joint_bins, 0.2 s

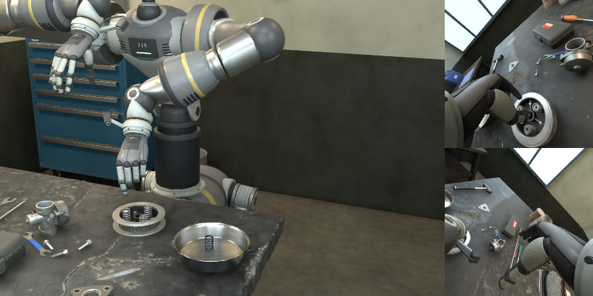R joints 127 21 -81 114 -113 99 -90, 597 33 297, 0 0 -100, 100 0 0, 81, tips 13 -10 103, 18 89 104, 3 90 105, -11 90 102, -24 88 86. L joints -51 136 56 119 45 -69 106, 640 171 89, 0 0 -100, -96 -28 0, 15, tips 13 -20 104, 13 -59 105, 6 -37 58, -8 -34 51, -18 -34 46. Torso joints 155. Camera 1482 699 521, -89 -32 -33, -35 94 2

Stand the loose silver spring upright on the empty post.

128 128 128 128 128 128 128 255 128 128 128 128 128 128 128 128 128 128 128 128 128 128 128 145 109 125 146 134 131 109 48 128 128 128 128 128 128 128 128 130 128 128 130 128 129 130 128
